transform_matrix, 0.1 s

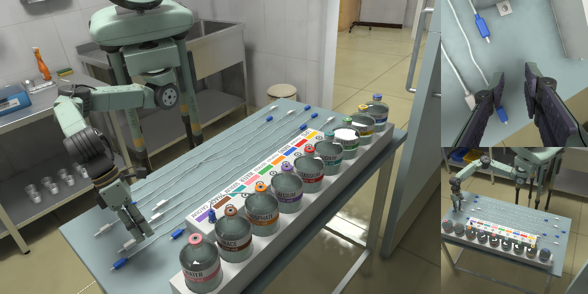R 845 -169 93, 29 26 -92, 95 3 30, 26. Base. Camera 1464 -99 666, -82 21 -53, 31 94 -12
matrix: -0.107 0.952 0.285 0.845 0.964 0.030 0.263 -0.169 0.242 0.303 -0.922 0.093; gripper: 0.026
base: 0.000 0.000 0.000

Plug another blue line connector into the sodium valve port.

matrix: -0.186 0.962 0.199 0.846 0.973 0.153 0.174 -0.190 0.137 0.226 -0.965 0.089
